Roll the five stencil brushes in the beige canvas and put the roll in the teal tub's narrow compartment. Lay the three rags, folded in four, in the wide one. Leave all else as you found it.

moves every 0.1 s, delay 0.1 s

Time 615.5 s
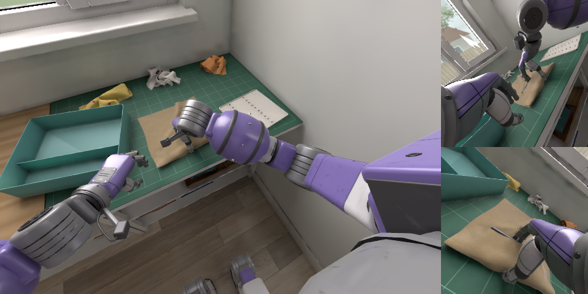C557 R470620340501600498450502587074t515505624i524594625m506594625r490540564e552588297 L445606304503593537492537407030t515476625i523430625m506431625r490460566e389565208 E477556

R501501498r500500497
R501501498
R501500498r500500497
hold
R501500499r500501498
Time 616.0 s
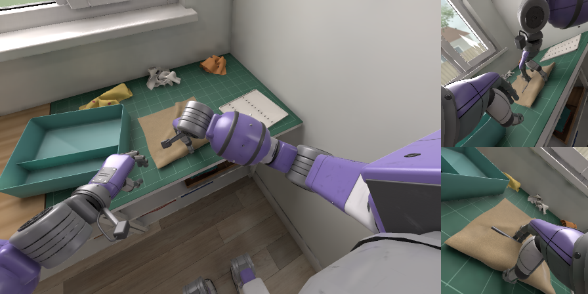C557 R470620339501600498450502587074t515505624i524594625m506594625r490540560e553588297 L445606304503593537492537407030t515476625i523430625m506431625r490460566e389565208 E477556

hold
Rr500501499
Rr500501499
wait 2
Rt501513500i500495501m500493500
R500501500t501514500i500494501r500501499
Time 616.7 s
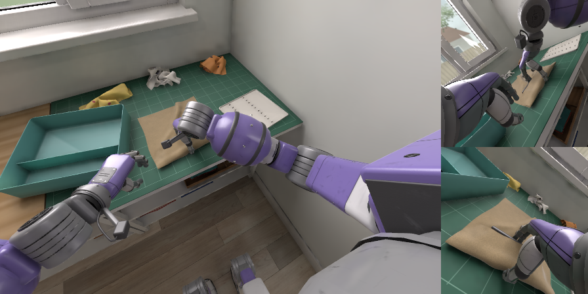C557 R471620339501600498450502587074t515505624i524594625m506594625r490542557e553588297 L445606304503593537492537407030t515476625i523430625m506431625r490460566e389565208 E477556

Rm500492500
hold
R500502500t500509499i500494500m500493499
Rm500493499
R501502499t500508499i500494500r500500499
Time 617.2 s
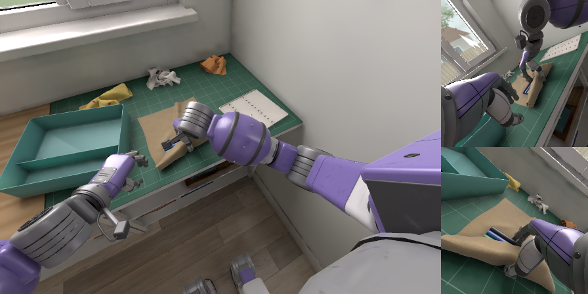C557 R470620339501600498450502587058t515516624i524589626m506589625r490543556e553588297 L445606304503593537492537407030t515476625i523430625m506431625r490460566e389565208 E477556

R501503499t500508499i500494500m500493500
Rt500506500i499493500m500494500
Rt500506500i499492500m500494500
Rt500505499i499491499
Rt501506499i500491500m500494500
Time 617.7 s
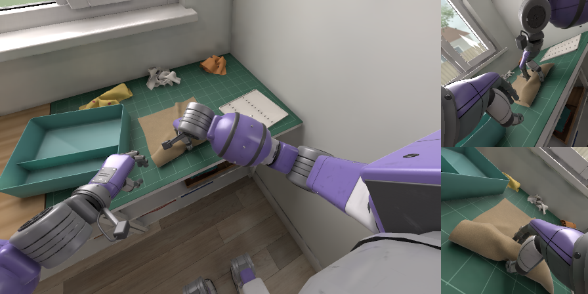C557 R471620339500600499450501587046t515524624i523586626m506583625r490543555e553588296 L445606304503593537492537407030t515476625i523430625m506431625r490460566e389565208 E477556

Rt500507499
Ri500494500m500493499
hold
Ri500493499m500492499
Rt501508498
